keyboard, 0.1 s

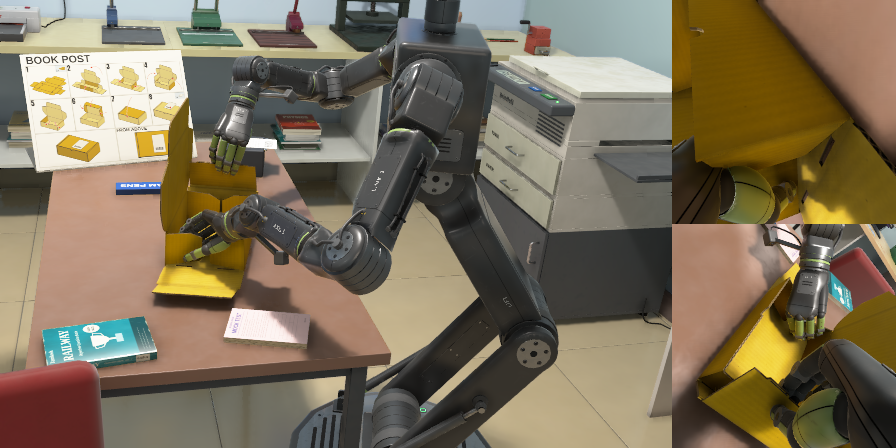R -185 634 1700, -21 98 7, 0 7 -100, 0, tips 15 44 121, 20 55 124, 4 57 125, -12 59 122, -28 55 109. L -242 745 1466, -77 63 -9, 7 -6 -100, 0, tips 14 -44 122, 16 -57 125, 5 -55 124, -13 -50 121, -28 -54 109. Base. Camera 762, 3 40 91, 100 -8 0

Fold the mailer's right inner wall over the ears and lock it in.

R> d1 r1 s7 i1
